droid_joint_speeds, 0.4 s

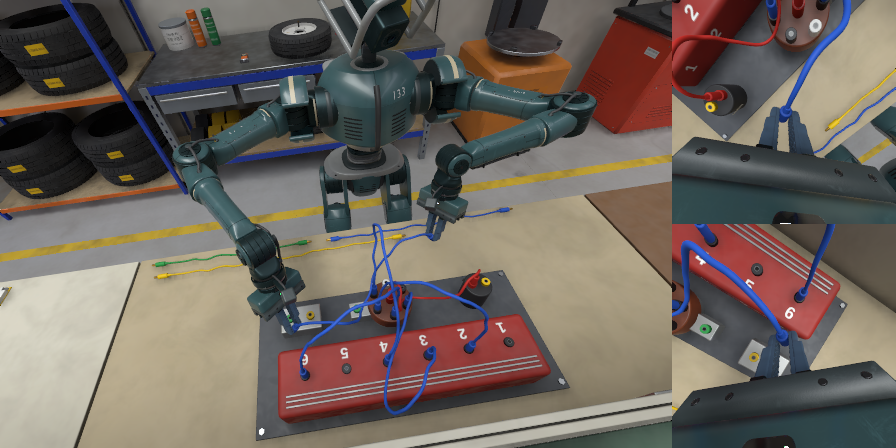R joints 94 53 -99 87 -93 60 -10, 592 -284 181, 39 15 -91, 68 -71 17, 14. L joints 98 41 -99 123 -99 74 26, 405 99 185, 22 -13 -97, -83 -54 -12, 14. Torso joints 413. Base. Camera 870 -172 832, -65 2 -76, 13 99 -8

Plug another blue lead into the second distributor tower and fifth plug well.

[-0.15, -0.18, 0.15, -0.10, -0.06, -0.44, 0.45, 1.00, -0.24, 0.00, 0.11, -0.11, -0.47, -0.52, 0.31, 1.00, 0.000, 0.000, 0.000, 0.000]
